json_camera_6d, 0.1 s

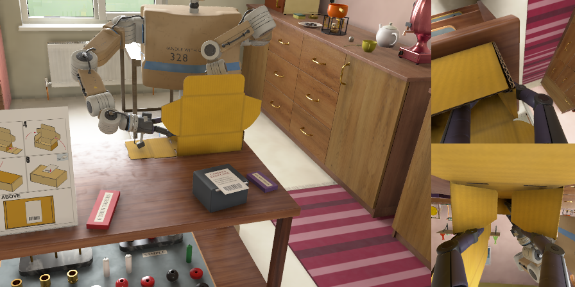R -124 -56 1497, 93 7 35, -29 -44 85, 67, tips 0 -43 146, 0 41 146. L 63 -41 1583, 25 97 -3, 97 -24 7, 24, tips 0 17 146, 0 -24 146. Base. Camera 1497, 6 -89 -44
{"right": {"position": [-0.124, -0.056, 1.497], "rotation": [-0.212, 0.897, 0.388, -0.287, -0.437, 0.852], "gripper": 0.067, "thumb": [0.000, -0.043, 0.146], "index": [0.000, 0.041, 0.146]}, "left": {"position": [0.063, -0.041, 1.583], "rotation": [-0.062, 0.051, 0.997, 0.967, -0.243, 0.072], "gripper": 0.024, "thumb": [0.000, 0.017, 0.146], "index": [0.000, -0.024, 0.146]}, "base": [0.000, 0.000, 0.000]}

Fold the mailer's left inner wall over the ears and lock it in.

{"right": {"position": [-0.126, -0.049, 1.501], "rotation": [-0.216, 0.893, 0.394, -0.285, -0.444, 0.850], "gripper": 0.073, "thumb": [0.000, -0.045, 0.146], "index": [0.000, 0.044, 0.146]}, "left": {"position": [0.064, -0.037, 1.586], "rotation": [-0.059, 0.041, 0.997, 0.966, -0.248, 0.067], "gripper": 0.000, "thumb": [0.000, 0.004, 0.141], "index": [0.000, -0.004, 0.139]}, "base": [0.000, 0.000, 0.000]}
